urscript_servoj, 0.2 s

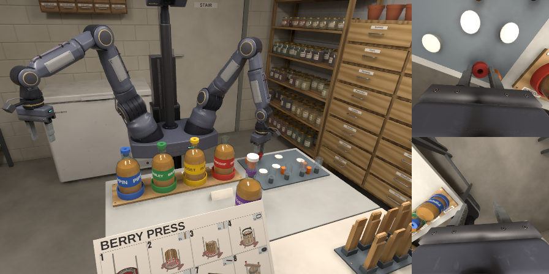R joints -18 9 -75 91 -2 70 -26, 280 -541 1032, 0 0 -100, -49 -87 0, 60. L joints 13 26 -30 125 -7 20 -13, 294 394 801, 0 0 -100, 34 -94 0, 37. Torso joints 493. Base. Camera 1269 -271 1447, -84 32 -43, 34 94 2
servoj([-0.3102, 0.1625, -1.3090, 1.5868, -0.0420, 1.2225, -0.4464]) # right
rq_move(115) # right
servoj([0.2292, 0.4487, -0.5317, 2.1787, -0.1264, 0.3425, -0.2332]) # left
rq_move(170) # left
set_torso([0.493])
set_base([0.000, 0.000, 0.0000])

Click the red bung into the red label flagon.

servoj([0.0271, 0.3305, -0.6235, 2.2116, -0.2087, 0.4629, -0.1271]) # left
rq_move(255) # left
set_base([0.000, 0.000, -0.0002])
